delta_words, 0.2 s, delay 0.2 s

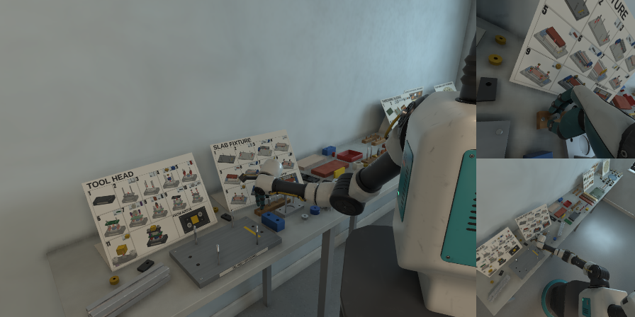R 70 624 1122, 0 100 0, -15 0 99, 12, tips 15 33 124, 24 60 126, 6 60 125, -10 40 66, -22 39 60. Base. Camera 664, -1 35 94, 100 4 0

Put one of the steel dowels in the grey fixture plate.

R close 12t500506500i500493500m500493500r500500500l500499500 B500500500
